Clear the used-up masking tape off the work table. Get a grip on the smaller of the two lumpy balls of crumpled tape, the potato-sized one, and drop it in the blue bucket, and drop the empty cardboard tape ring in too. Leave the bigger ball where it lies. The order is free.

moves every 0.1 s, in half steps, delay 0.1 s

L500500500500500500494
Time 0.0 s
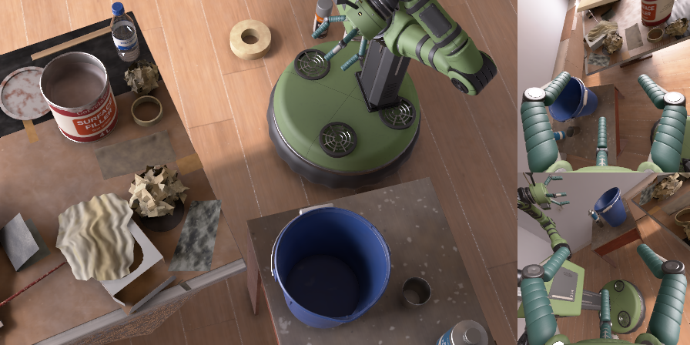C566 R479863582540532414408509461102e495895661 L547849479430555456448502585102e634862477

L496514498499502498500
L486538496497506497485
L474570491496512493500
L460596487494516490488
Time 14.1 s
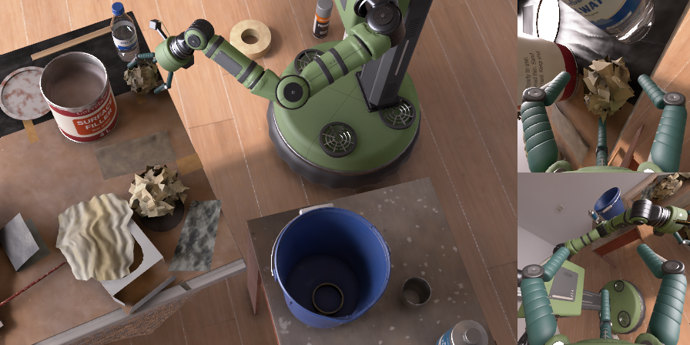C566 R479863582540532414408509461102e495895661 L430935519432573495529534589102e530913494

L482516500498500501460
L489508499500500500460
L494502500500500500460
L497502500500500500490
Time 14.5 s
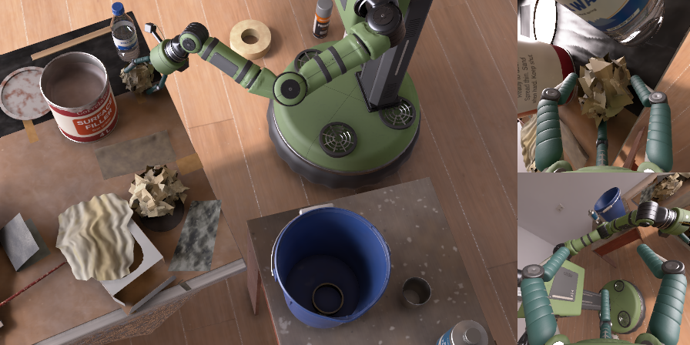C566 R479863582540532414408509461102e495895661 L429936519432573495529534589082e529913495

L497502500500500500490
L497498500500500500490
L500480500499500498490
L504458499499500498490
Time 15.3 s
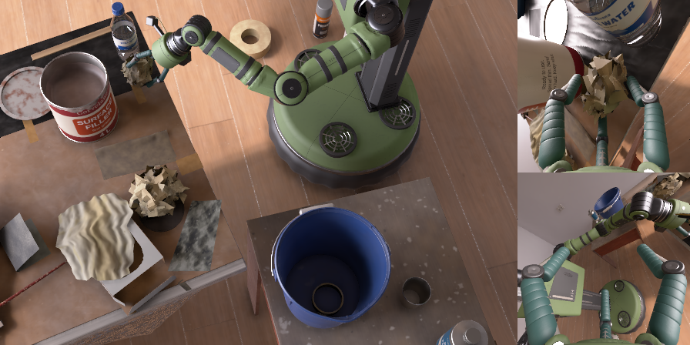C566 R479863582540532414408509461102e495895661 L433924517432573494529535589072e530908492

L523478493502500499490
L512490495500500500490
L503498500500500500490
L500500500500500500490
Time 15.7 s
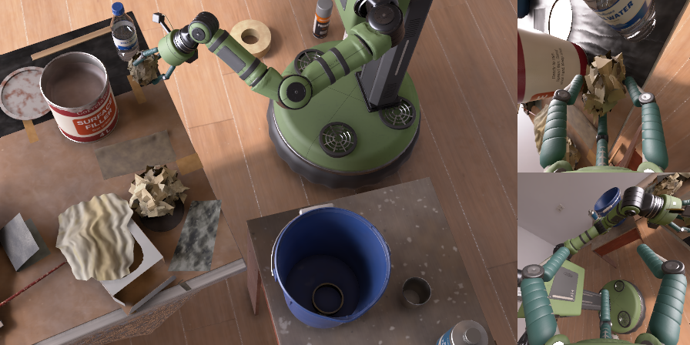C566 R479863582540532414408509461102e495895661 L436921516432573494529534589066e531908490

L500502500500500500490
L500500500500500500490
L509494489500498500490
L524484469500496500490
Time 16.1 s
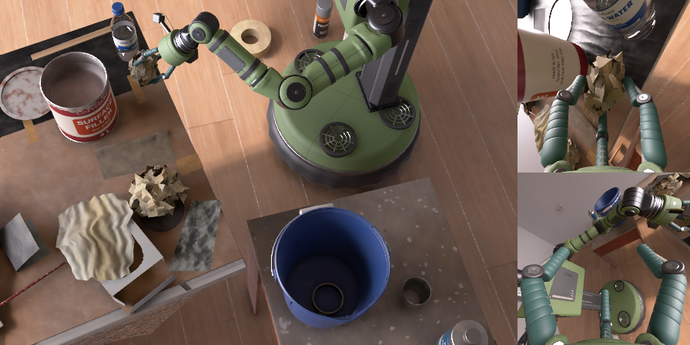C566 R479863582540532414408509461102e495895661 L436921516432573494529534589063e532908489

L544470444500490500500
L565460422500484500500
L577452406500480500490
L584450398500476500500
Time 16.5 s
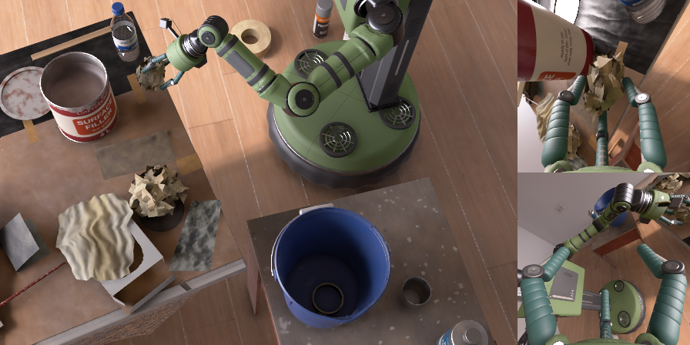C566 R479863582540532414408509461102e495895661 L447914503432572488521535592061e538906481

L584452395500474500500e557486444
L586452394500472500500e558486448
L586456394499472498500
L588458394499470498500
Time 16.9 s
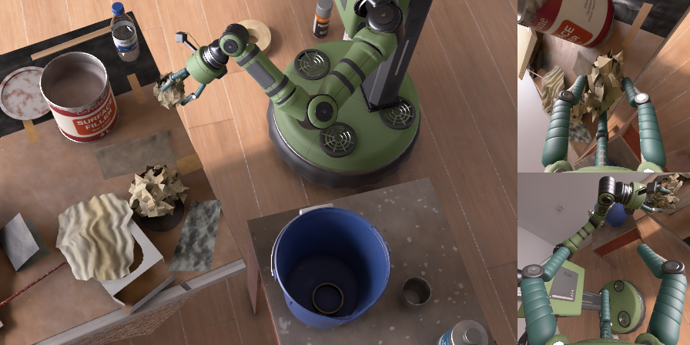C566 R479863582540532414408509461102e495895661 L462906485435572477506535594060e549904471

L590460393499468498500
L589460391500468500500
L589462391500468500500
L589464391500466500500
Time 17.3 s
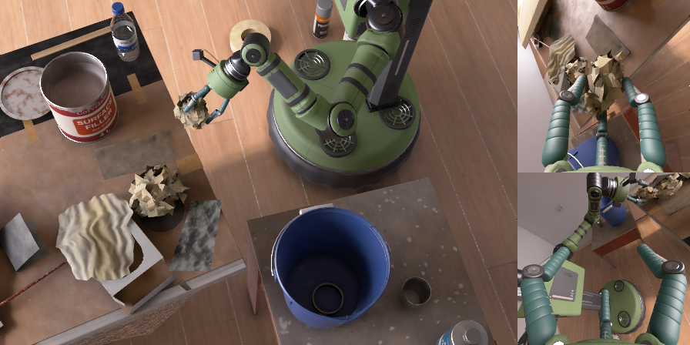C566 R479863582540532414408509461102e495895661 L477900466440572465488535593060e560901464

L591466391500466500500
L591470391500464500500
L591472391498466501500
L591476391498464501500
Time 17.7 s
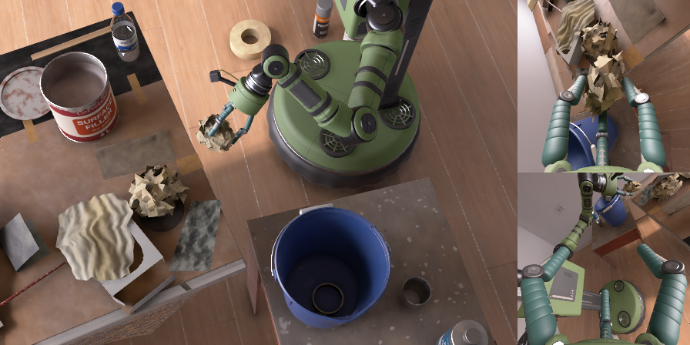C566 R479863582540532414408509461102e495895661 L492895448448572454470535589060e573898459

L593478390498466501500
L593482390500466500500
L592484389499466498500
L592488389499466498500
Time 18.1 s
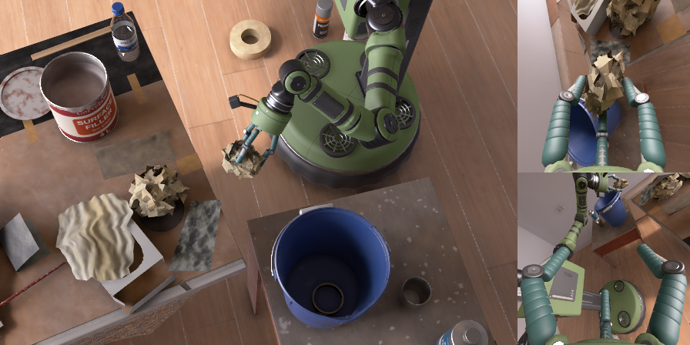C566 R479863582540532414408509461102e495895661 L506892431457572446455535582060e585895457

L593494390499468498500
L593498390498468501500
L594504392498470501500
L593510390498472501500
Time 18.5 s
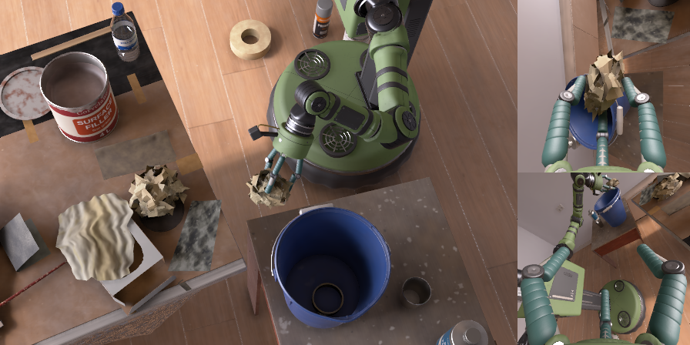C566 R479863582540532414408509461102e495895661 L524891410469571437438535571060e596892456

L591520391500474500500
L591528394500474500500
L588540397498476501500
L586552401498478501500
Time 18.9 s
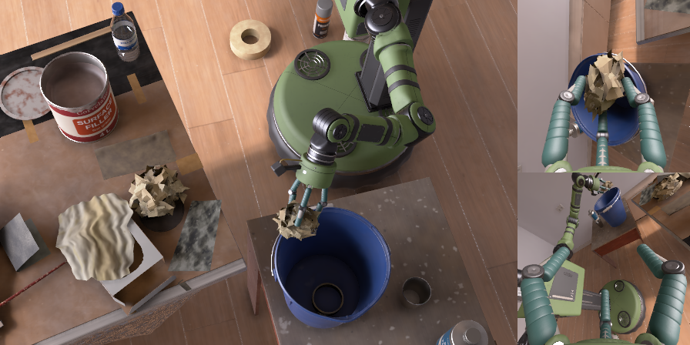C566 R479863582540532414408509461102e495895661 L537895394477571434430535562060e605890457

L579564407498482501500
L569574418
L555574435
L541566452
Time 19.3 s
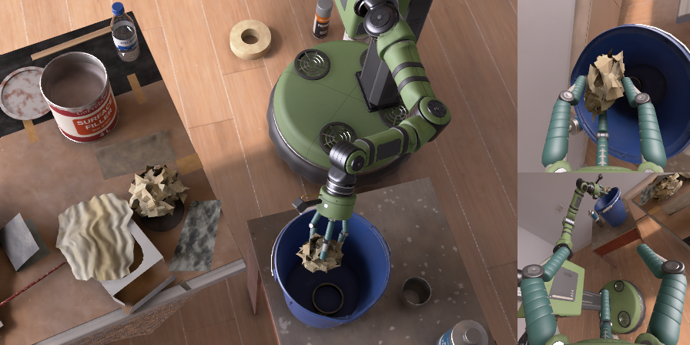C566 R479863582540532414408509461102e495895661 L550907380482571432425535556060e613886459

L526546472500500500540
L512526487500500500540
L503510497500500500539
hold
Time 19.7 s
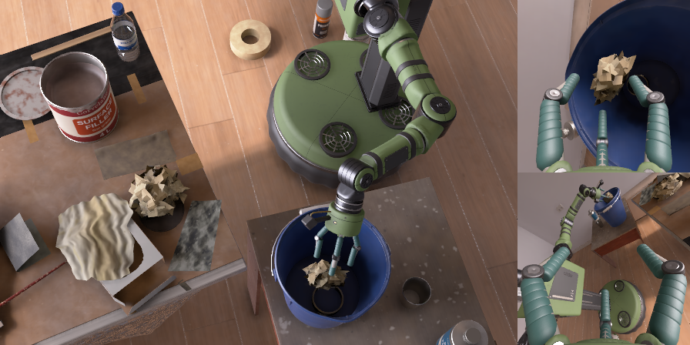C566 R479863582540532414408509461102e495895661 L553913376482571432425535556102e615885460

hold
hold
hold
hold
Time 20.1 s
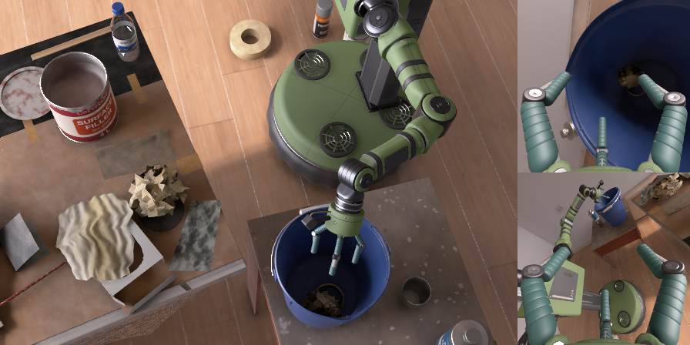C566 R479863582540532414408509461102e495895661 L553913376482571432425535556102e615885460

hold
hold
L500478500
L500452500499500498500
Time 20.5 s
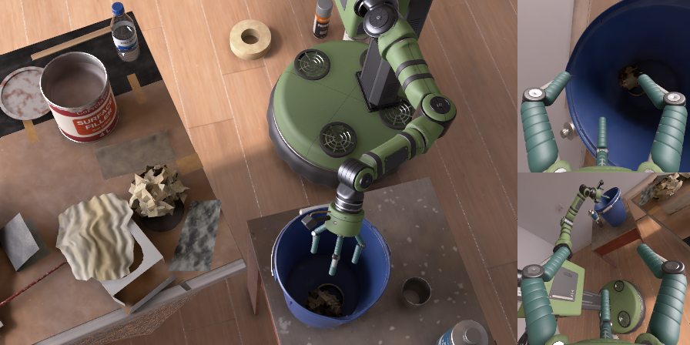C566 R479863582540532414408509461102e495895661 L553912376482571432425535556102e615885460

L500416503
L501394507
L502386514
L506394519
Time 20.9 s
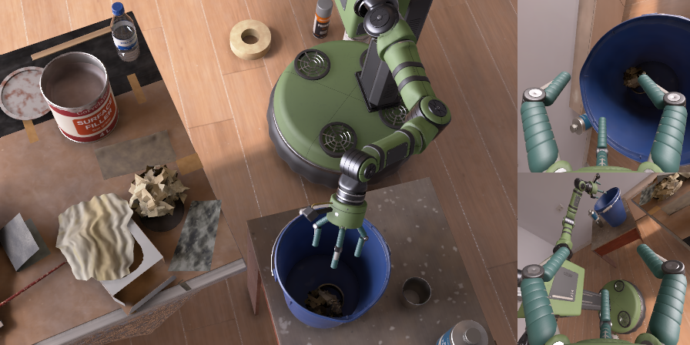C566 R479863582540532414408509461102e495895661 L553896377482571431425536556102e609888458

L507418520e454510492
L507442520
L504468515
hold
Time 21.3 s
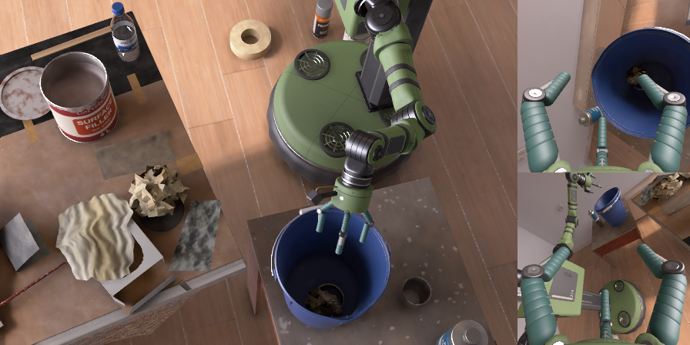C566 R479863582540532414408509461102e495895661 L554885381483571431425536556102e603889457

hold
hold
hold
hold
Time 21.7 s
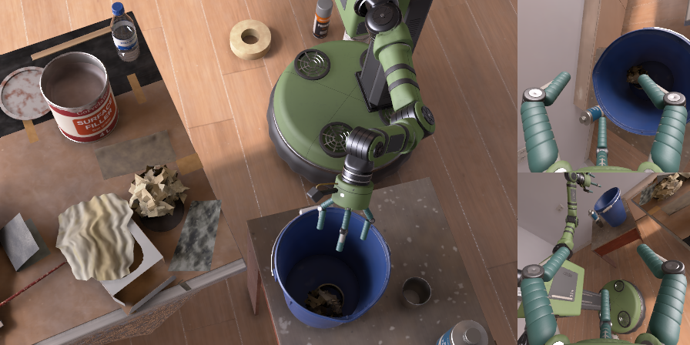C566 R479863582540532414408509461102e495895661 L554884381483571431425536556102e603889457

hold
hold
hold
hold
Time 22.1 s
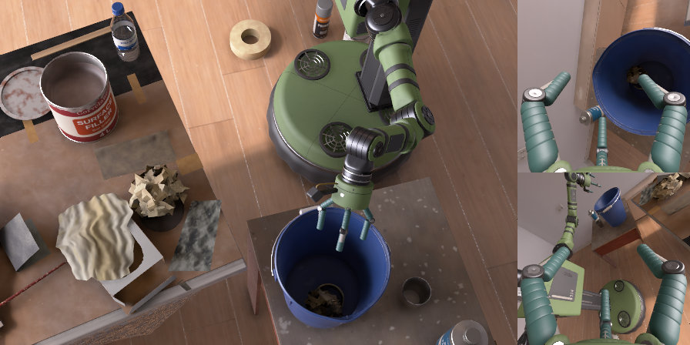C566 R479863582540532414408509461102e495895661 L554884381483571431425536556102e603889457

hold
hold
hold
hold
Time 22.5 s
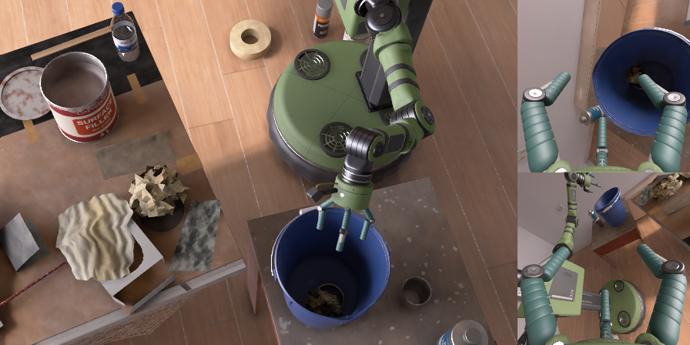C566 R479863582540532414408509461102e495895661 L554884381483571431425536556102e603889457

done
